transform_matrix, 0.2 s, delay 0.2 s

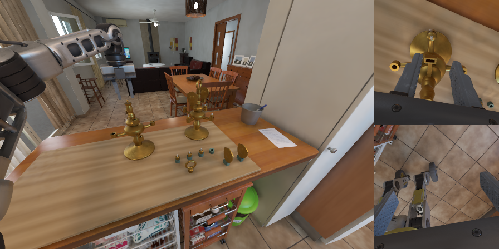R 340 -300 217, 0 0 -100, 0 -100 0, 110. L 516 456 258, 3 3 -100, 74 -67 0, 38. Base. Head 20 31. Camera 124 32 429, 80 30 -52, 35 -94 0
right matrix: 1.000 -0.001 0.000 0.340 -0.001 -1.000 0.001 -0.300 0.000 -0.001 -1.000 0.217; gripper: 0.110
left matrix: 0.667 0.744 0.035 0.516 0.744 -0.668 0.033 0.456 0.048 0.004 -0.999 0.258; gripper: 0.038
base: 0.000 0.000 0.000
head: 0.357 0.546

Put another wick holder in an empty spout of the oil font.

right matrix: 1.000 0.000 0.000 0.340 0.000 -1.000 0.001 -0.301 0.000 -0.001 -1.000 0.217
left matrix: 0.824 0.553 0.123 0.518 0.546 -0.833 0.084 0.394 0.149 -0.002 -0.989 0.295
